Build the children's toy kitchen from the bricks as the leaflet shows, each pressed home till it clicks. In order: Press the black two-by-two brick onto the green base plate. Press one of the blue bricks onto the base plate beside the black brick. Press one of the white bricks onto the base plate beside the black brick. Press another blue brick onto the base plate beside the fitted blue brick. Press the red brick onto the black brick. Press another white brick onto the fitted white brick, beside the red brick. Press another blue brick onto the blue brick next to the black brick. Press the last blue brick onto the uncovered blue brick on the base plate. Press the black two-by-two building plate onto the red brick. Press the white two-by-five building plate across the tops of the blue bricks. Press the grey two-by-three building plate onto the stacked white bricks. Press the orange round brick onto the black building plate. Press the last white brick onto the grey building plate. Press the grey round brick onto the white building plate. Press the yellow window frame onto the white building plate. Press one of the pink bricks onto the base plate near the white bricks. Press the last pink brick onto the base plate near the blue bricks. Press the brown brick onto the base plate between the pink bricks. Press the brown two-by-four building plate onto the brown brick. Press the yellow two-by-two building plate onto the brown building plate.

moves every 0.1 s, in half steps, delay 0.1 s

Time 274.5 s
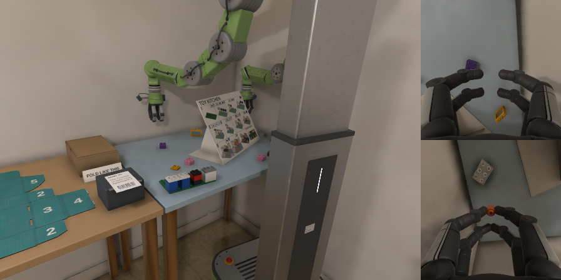C519 R558590629500600501417501445009t518488646i518513646m482505645r482495645e592522559 L434585557501600499458501591023t519519630i518480630m482481631r482519631e491520504

R558496422
R567498417
R569498415
R562498410
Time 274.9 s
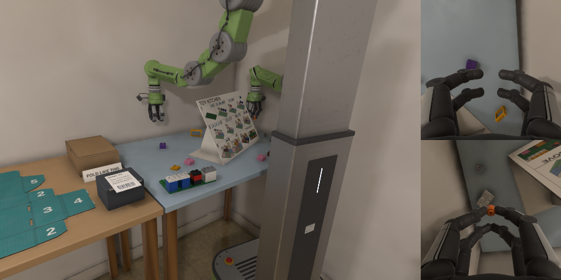C519 R571589611500600501417501445009t518488646i518513646m482505645r482495645e603531538 L435585557501600499458501591023t519519630i518480630m482481631r482519631e490520504

R551498402
R532498396
R514498391
R492498390
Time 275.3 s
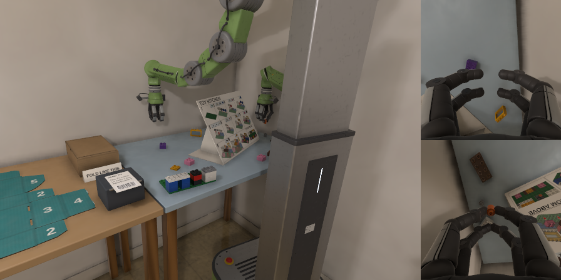C519 R580588590500600501417501445009t518488646i518513646m482505645r482495645e612533517 L435585557501600499458501591023t519519630i518480630m482481631r482519631e490520504

R478498392
R465498398
R456498400
R454500400
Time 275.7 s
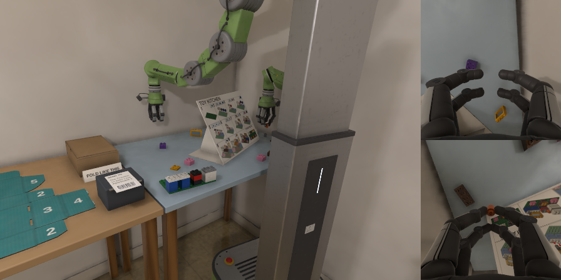C519 R574587568501600501417501445009t518488646i518513646m482505645r482495645e622532505 L434585557501600499458501591023t519519630i518480630m482481631r482519631e490520504

R452500400498502502500
R452498400
R450496400
R450498400
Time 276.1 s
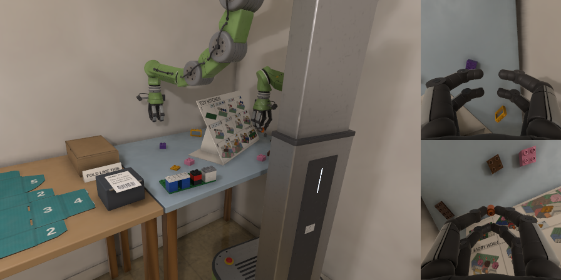C519 R564587546501600502416502446009t518488646i518513646m482505645r482495645e631532508 L435585557501600499458501591023t519519630i518480630m482481631r482519631e490520504

R450498400
R450496400
R450498400
R450498400
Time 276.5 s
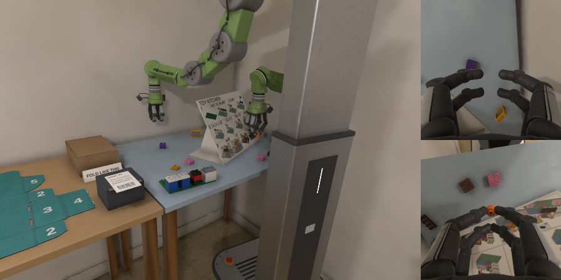C519 R554586525501600502416501446009t518488646i518513646m482505645r482495645e629533516 L435585557501600499458501591023t519519630i518480630m482481631r482519631e490520504

R451498398
R449496397
R449496397496502501500
R449496397
